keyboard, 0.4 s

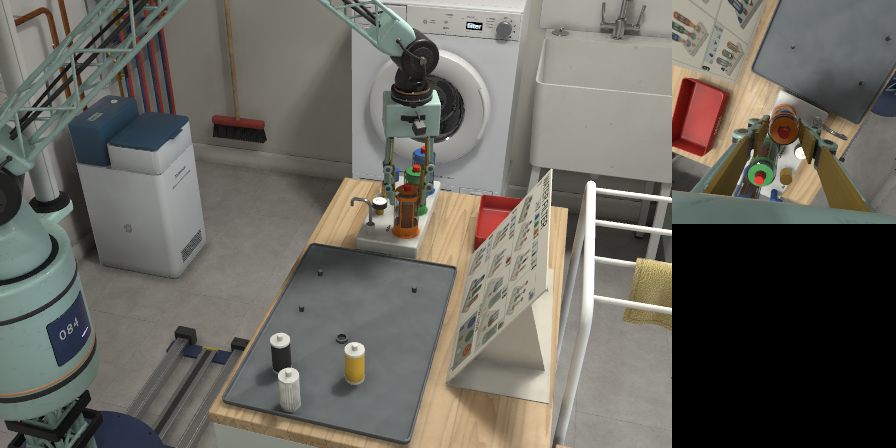R 152 886 1459, 0 100 0, -100 0 -2, 57. Base. Camera 1035, -1 55 83, 100 2 0

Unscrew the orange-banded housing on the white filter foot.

> q28 x9
